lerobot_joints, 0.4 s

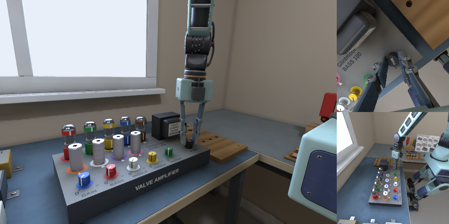R joints -42 41 -47 127 55 36 161, 411 11 90, 0 1 -100, -46 -89 -1, 25. Torso joints 388. Base. Camera 51 382 297, 76 -60 -24, -61 -79 5
{"j1.pos": -41.9, "j2.pos": 40.7, "j3.pos": -47.4, "j4.pos": 126.6, "j5.pos": 55.1, "j6.pos": 36.4, "j7.pos": 160.7, "grip.pos": 18, "t1.pos": 387.8, "forward.pos": 0.0, "left.pos": 0.0, "turn_left.pos": 0.0}

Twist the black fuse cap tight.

{"j1.pos": -41.7, "j2.pos": 40.9, "j3.pos": -47.2, "j4.pos": 126.5, "j5.pos": 55.3, "j6.pos": 36.7, "j7.pos": 160.9, "grip.pos": 28, "t1.pos": 387.7, "forward.pos": 0.1, "left.pos": 0.0, "turn_left.pos": 0.0}
